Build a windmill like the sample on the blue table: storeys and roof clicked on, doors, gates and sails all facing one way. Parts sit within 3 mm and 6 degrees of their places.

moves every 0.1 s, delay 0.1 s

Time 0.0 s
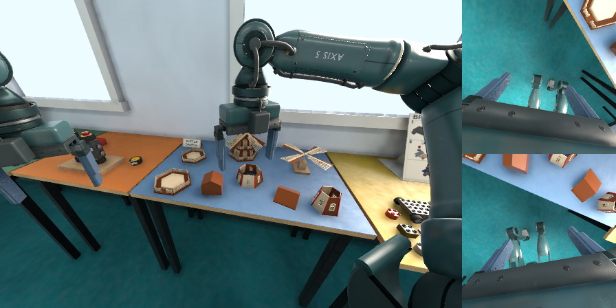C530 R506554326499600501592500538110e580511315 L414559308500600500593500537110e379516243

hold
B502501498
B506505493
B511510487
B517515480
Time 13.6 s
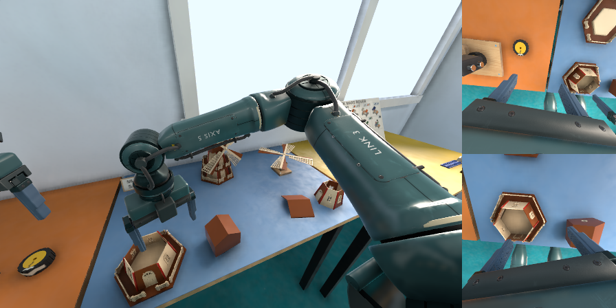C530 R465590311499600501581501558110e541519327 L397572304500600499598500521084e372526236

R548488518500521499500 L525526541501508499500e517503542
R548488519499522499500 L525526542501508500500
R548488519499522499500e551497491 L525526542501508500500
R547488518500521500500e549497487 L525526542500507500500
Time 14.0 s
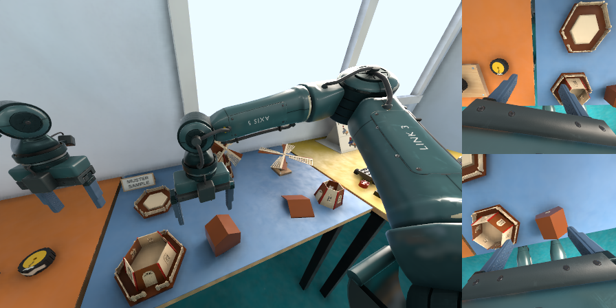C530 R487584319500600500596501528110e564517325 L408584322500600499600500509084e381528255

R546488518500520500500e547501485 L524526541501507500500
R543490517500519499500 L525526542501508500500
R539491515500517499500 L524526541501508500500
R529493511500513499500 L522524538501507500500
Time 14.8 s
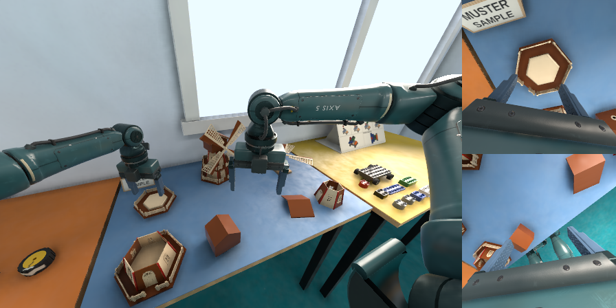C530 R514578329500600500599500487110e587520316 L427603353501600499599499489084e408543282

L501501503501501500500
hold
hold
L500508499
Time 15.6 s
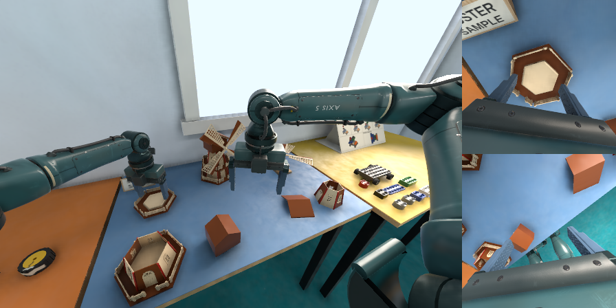C530 R513578330500600500599500487110e587521316 L428611354500600500599500487084e409546282

L500512500
hold
hold
L499502500500500500500
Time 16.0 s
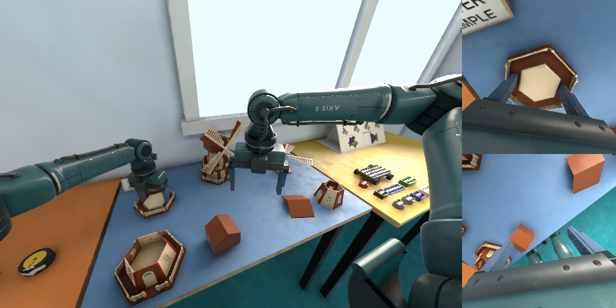C530 R513578330500600500599500487110e587521316 L428615354500600500599500487084e409548282

L500502500500500500477
hold
hold
hold
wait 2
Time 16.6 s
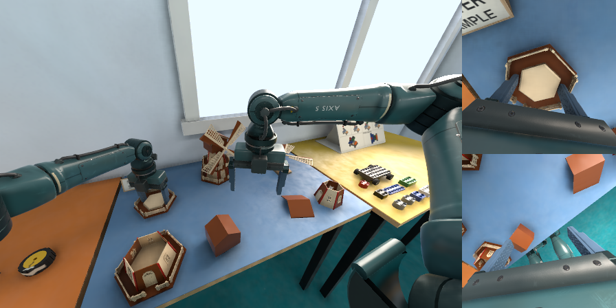C530 R513578330500600500599500487110e587521316 L428615354500600500599500487074e409548282

hold
hold
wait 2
L500491500
L500479499
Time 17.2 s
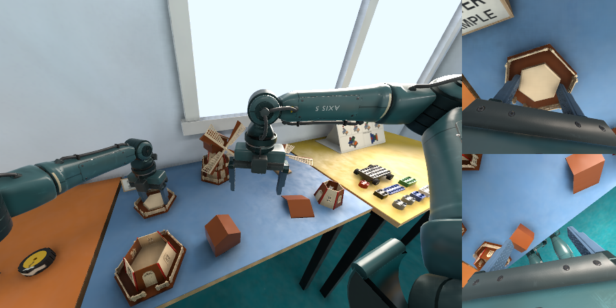C530 R513578330500600500599500487110e587521316 L428614354500600500599500487073e409547282

L500464498500499500500
L502456495500496500500e495474494
L505460481500486500500e484471488
L509471465499476500500e472473477
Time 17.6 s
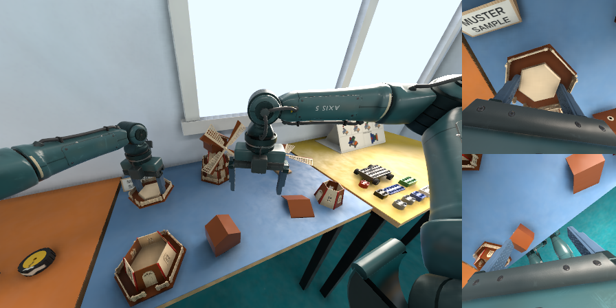C530 R513578330500600500599500487110e587521316 L429597350500600500600500496073e405537279

L512485455500470499500e468479474
L513495451500467499500e471483474
L514500450499466499500e475486475
L514501450499466499500e480487477
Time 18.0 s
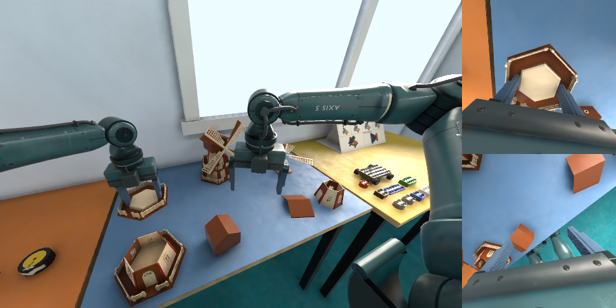C530 R513578330500600500599500487110e587521316 L434593330500600501591500542073e392529268

L513502453499468500500e484488479
L511502458499471500500e488489482
L508501469499478499500
L506500479499485499500
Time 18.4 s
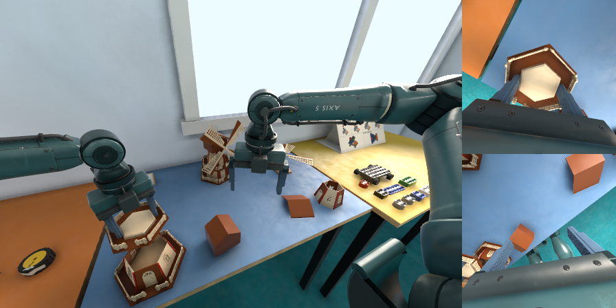C530 R513578330500600500599500487110e587521316 L439594312500600500566500575073e386524260

L503501489499492500500
hold
L500500500500500500500
hold
L501500499
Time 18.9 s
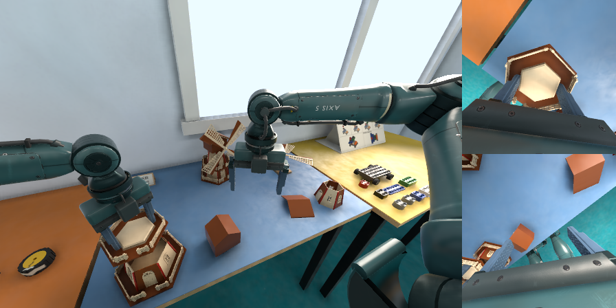C530 R513578330500600500599500487110e587521316 L439594309500600500560500580073e386524259

L507503494500501500500
L514507488
L516508486500501500500
L514507488
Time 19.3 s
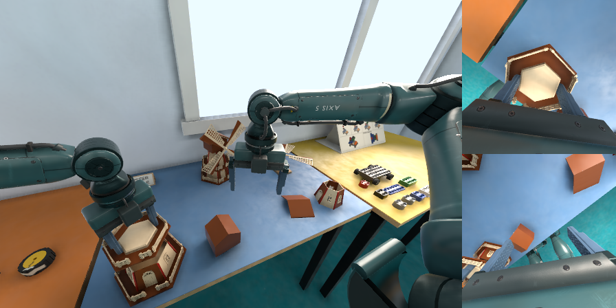C530 R513578330500600500599500487110e587521316 L443596306500600500561500579073e387524260

L509507493
L503508498
L500509500
L500509500
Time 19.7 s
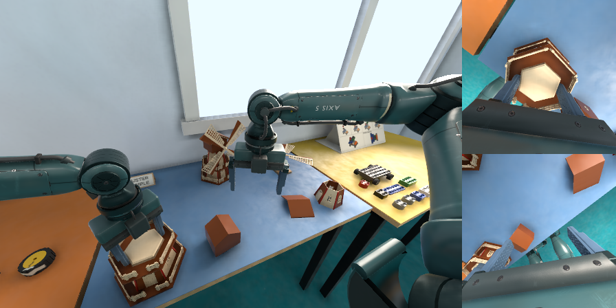C530 R513578330500600500599500487110e587521316 L446599303500600500561500579073e387525261

L500511499499500500500
L499512499
L498517498498500500500
R500501501 L498522497
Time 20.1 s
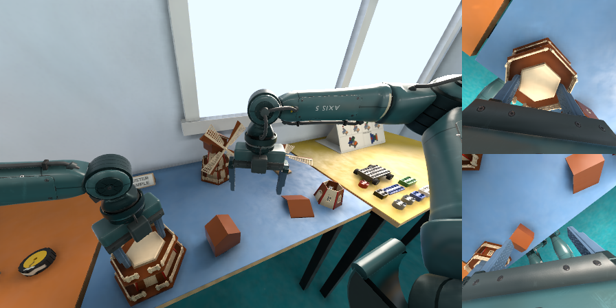C530 R513578330500600500599500487110e587521317 L446601304500600500561500579073e387526262

L498522497
Le501507504
hold
hold
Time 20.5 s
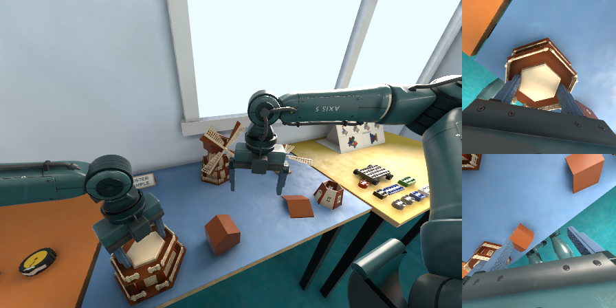C530 R513578330500600500599500487110e587521317 L446601304500600500561500579073e387526262

L498516498
L499510499499500500500
L499505500
L500501500500500500511
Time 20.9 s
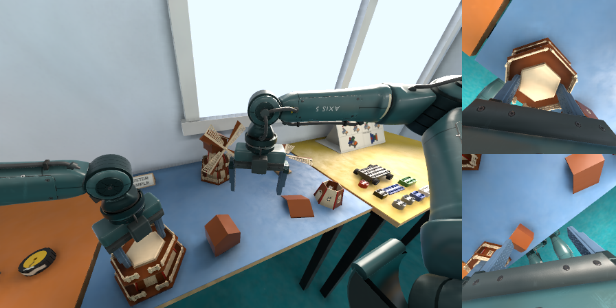C530 R513578330500600500599500487110e587521316 L446601303500600499561501579073e387526262

L500500500
hold
hold
R501501501500500500480 L500498500
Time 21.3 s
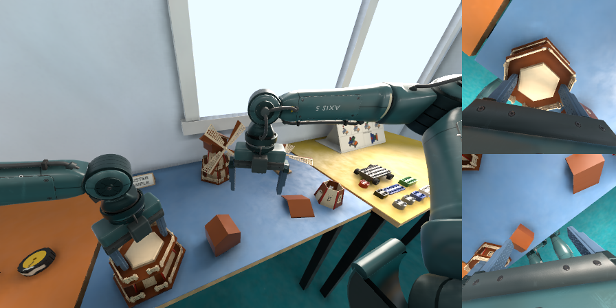C530 R513578330500600500599500487110e587521316 L446601303500600500561500579084e387526262

R509503504500503500500 L500488501
R519504507500507500500 L498477500
R530506511500511500500 L487472495500503500500
R538508514500514500500e529515483 L472472489500507500500e482490470
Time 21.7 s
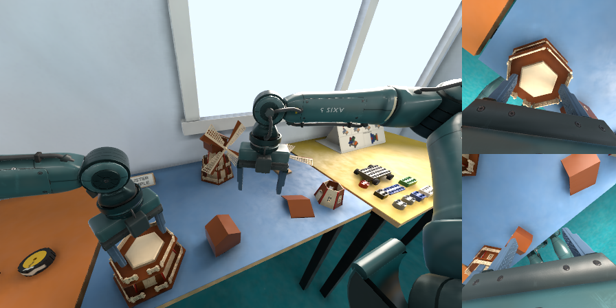C530 R519579332500600500598500481090e594524313 L445595303500600500562500579084e386523258

R542509517500516500500 L459480483500509500500e475497461
R545509518500517500500 L452487480500511500500e472505455
R546510518500518499500 L449491479500512500500e473511453
R546510518500518499500 L449491479500512500500e477512452
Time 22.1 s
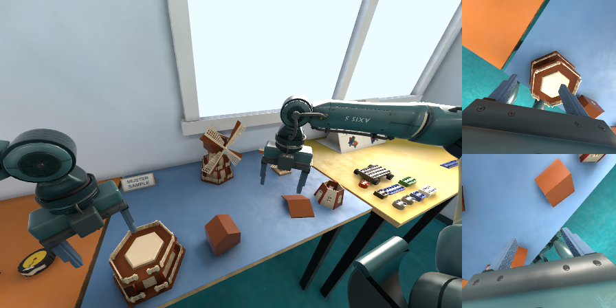C530 R538583339499600500590500457090e606533304 L427586296500600500572500569084e374524239

R546510518500517499500 L448491479500512501500e482513454
R546510518501517499500 L448492479500511501500e486515455
R546510519501517499500 L448491479500511501500e489516456
R546510519500517500500 L449491479500512501500e493516461
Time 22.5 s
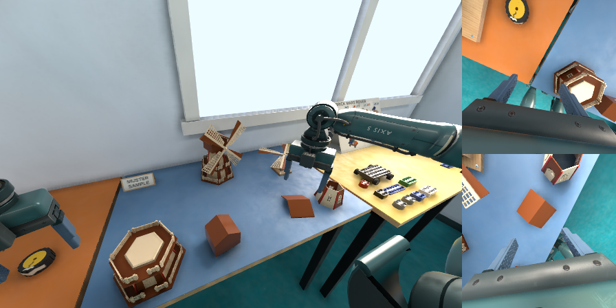C530 R558587347500600500576500435090e614542296 L405582287501600501583499555084e367530218

R546510518500517500500 L451491481499511501500e496513467
R545510518500517499500 L456493482499510500500
R541509517500516499500 L466495486500508500500
R536507514501514499500 L477496491500505501500
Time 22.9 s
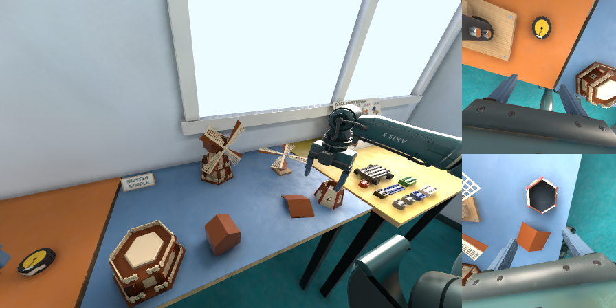C530 R578591355500600499557500418090e617547291 L385579278501600500591499541084e366536206

R527506511501510499500 L489498496
R519504508500507500500
R509502504
L500500500
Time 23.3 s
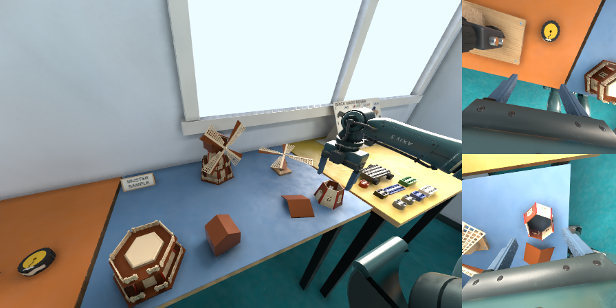C530 R589593359499600500545500410090e618549290 L381578277500600500592500538084e366537204

R500500500
hold
R500502500
R501510500
R502520499500500499500
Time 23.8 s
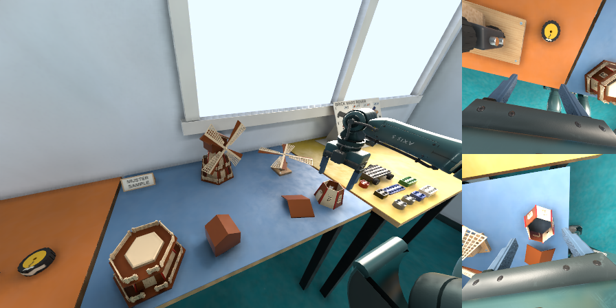C530 R589594359500600500545500411090e618549290 L381578277500600500592500538084e366537204

R502528499
R501531499
R500527499
R500520500
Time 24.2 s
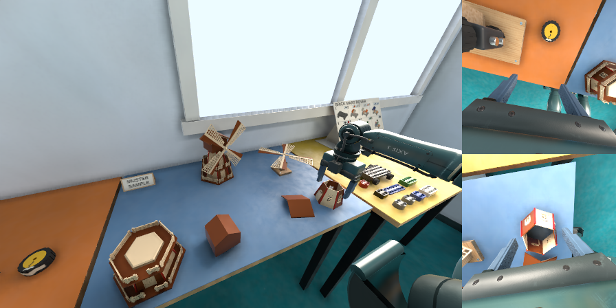C530 R590606359501600500545499411090e618550289 L381578277500600500592500538084e366537204

R500511500
hold
R500500500
R500500500500500500470
